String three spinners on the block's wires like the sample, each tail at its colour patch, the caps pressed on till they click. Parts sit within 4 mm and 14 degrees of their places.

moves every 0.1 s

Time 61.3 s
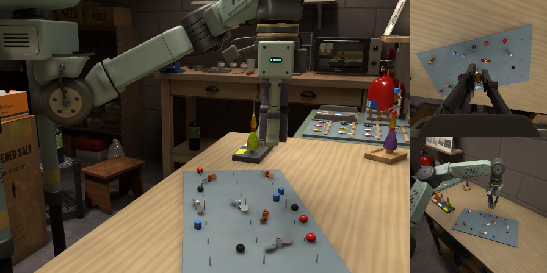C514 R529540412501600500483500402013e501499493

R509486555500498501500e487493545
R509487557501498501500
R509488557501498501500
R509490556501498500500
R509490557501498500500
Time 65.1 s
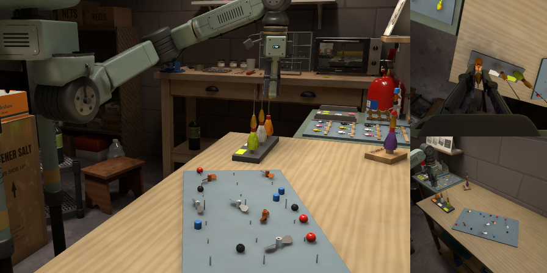C514 R547541529500600500495500400013e467511555

R500525499e491500505
R500522500e494501504
R500516500
R500511500500500500510
R500506499500500499509
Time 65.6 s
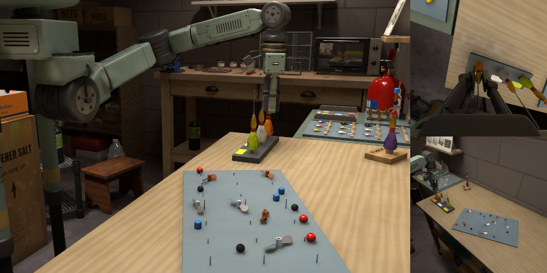C514 R547551529500600500495500400013e464512557

hold
hold
hold
hold
hold
R500490501
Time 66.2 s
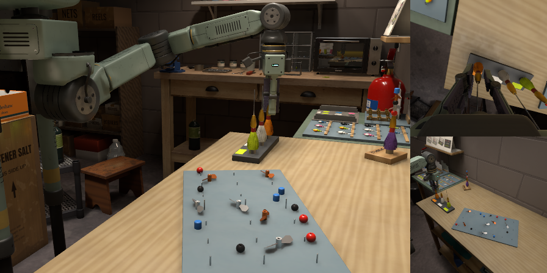C514 R547551529500600500495500400022e464513557

R500478501
R500463500
R500454499
R500453499
R500459496
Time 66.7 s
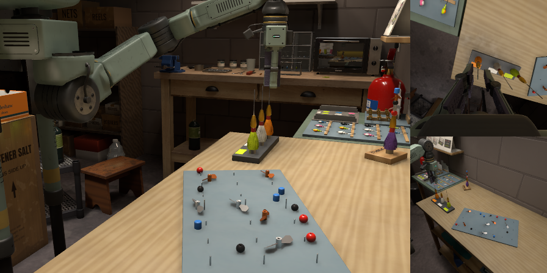C514 R547531529501600500495500400022e466504552

R500474483
R499486466
R499496452
R498502446
R498506444
